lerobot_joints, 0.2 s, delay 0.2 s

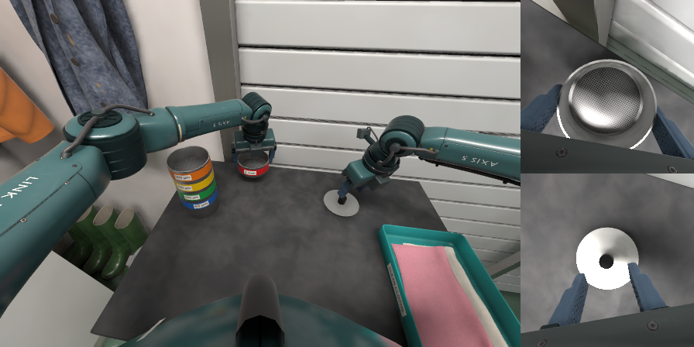R joints 88 58 -97 107 -101 70 -149, 487 -249 80, 23 8 -97, 35 -94 0, 50. L joints 88 2 -99 51 -99 74 -119, 621 22 72, 24 5 -97, 17 -99 -1, 101. Torso joints 399. Base. Head 0 43. Camera 112 0 492, 73 0 -68, 0 -100 0
{"right_j1.pos": 88.0, "right_j2.pos": 57.6, "right_j3.pos": -97.2, "right_j4.pos": 107.1, "right_j5.pos": -101.1, "right_j6.pos": 69.9, "right_j7.pos": -149.0, "right_grip.pos": 46, "left_j1.pos": 87.6, "left_j2.pos": 2.2, "left_j3.pos": -99.4, "left_j4.pos": 51.0, "left_j5.pos": -98.8, "left_j6.pos": 74.5, "left_j7.pos": -118.8, "left_grip.pos": 92, "t1.pos": 399.3, "forward.pos": 0.0, "left.pos": 0.0, "turn_left.pos": 0.0, "pan.pos": 0.0, "tilt.pos": 43.1}

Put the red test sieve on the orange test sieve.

{"right_j1.pos": 88.0, "right_j2.pos": 57.6, "right_j3.pos": -97.2, "right_j4.pos": 107.1, "right_j5.pos": -101.1, "right_j6.pos": 69.9, "right_j7.pos": -149.0, "right_grip.pos": 46, "left_j1.pos": 97.2, "left_j2.pos": 5.8, "left_j3.pos": -95.3, "left_j4.pos": 56.7, "left_j5.pos": -94.2, "left_j6.pos": 83.7, "left_j7.pos": -119.0, "left_grip.pos": 83, "t1.pos": 399.3, "forward.pos": -0.1, "left.pos": -0.1, "turn_left.pos": 0.0, "pan.pos": -0.1, "tilt.pos": 43.0}
